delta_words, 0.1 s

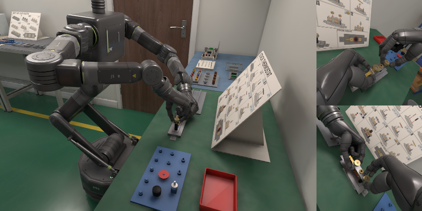R 76 422 642, 0 100 0, 98 0 19, 18, tips 15 30 125, 24 63 126, 6 64 125, -10 40 66, -21 39 59. L 98 457 699, -55 47 -69, -78 0 62, 5, tips 15 -32 124, 15 -61 125, 7 -44 65, -10 -42 57, -21 -41 52. Base. Camera 491, 1 50 87, 100 -1 0

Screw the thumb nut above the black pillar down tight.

R down 1 ccw 2 close 18t500504499i500493499m500495500r500500500 L right 0 tipaway 0 close 5t501492498i501506498m500500500r500500500l500500500 B500500500
